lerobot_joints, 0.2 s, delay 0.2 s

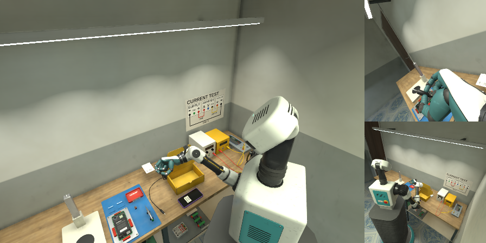R joints 9 21 118 70 -61 33, 489 -112 276, 2 92 -39, 99 3 12, 0, tips 18 35 106, 19 55 108, 6 45 62, -10 43 56, -22 42 51. Torso joints 426. Base. Camera 14 429 999, 44 -75 -50, -87 -49 -4
{"j1.pos": 8.7, "j2.pos": 21.0, "j3.pos": 117.6, "j4.pos": 70.1, "j5.pos": -60.8, "j6.pos": 33.0, "grip.pos": 0, "thumb_x.pos": 17.8, "thumb_y.pos": 34.8, "thumb_z.pos": 105.8, "index_x.pos": 18.9, "index_y.pos": 55.4, "index_z.pos": 107.6, "middle_x.pos": 6.3, "middle_y.pos": 45.2, "middle_z.pos": 62.1, "ring_x.pos": -10.5, "ring_y.pos": 42.8, "ring_z.pos": 55.7, "little_x.pos": -22.1, "little_y.pos": 41.7, "little_z.pos": 50.9, "t1.pos": 425.6, "forward.pos": 0.0, "left.pos": 0.0, "turn_left.pos": 0.0}

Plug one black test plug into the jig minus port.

{"j1.pos": 9.4, "j2.pos": 21.0, "j3.pos": 122.8, "j4.pos": 70.5, "j5.pos": -51.2, "j6.pos": 50.9, "grip.pos": 0, "thumb_x.pos": 18.1, "thumb_y.pos": 42.8, "thumb_z.pos": 101.3, "index_x.pos": 20.7, "index_y.pos": 48.3, "index_z.pos": 103.5, "middle_x.pos": 6.3, "middle_y.pos": 44.4, "middle_z.pos": 62.8, "ring_x.pos": -10.2, "ring_y.pos": 42.5, "ring_z.pos": 55.6, "little_x.pos": -21.4, "little_y.pos": 41.0, "little_z.pos": 51.1, "t1.pos": 425.6, "forward.pos": 0.0, "left.pos": 0.2, "turn_left.pos": 0.0}
